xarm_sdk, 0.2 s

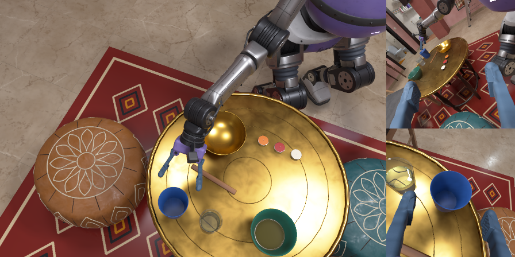R 385 -787 647, 54 -46 -70, -65 -76 0, 100. L 425 89 762, -36 -90 -24, -83 43 -35, 100. Camera 642 -883 1572, -39 18 -90, 35 94 4
right.set_servo_cartesian([384.5, -787.4, 646.5, 179.7, -45.5, -40.1])
right.set_gripper_position(850)
left.set_servo_cartesian([424.6, 89.3, 762.2, -125.1, -65.0, -169.6])
left.set_gripper_position(850)

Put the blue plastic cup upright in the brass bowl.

right.set_servo_cartesian([392.6, -793.0, 636.5, 179.8, -45.5, -40.1])
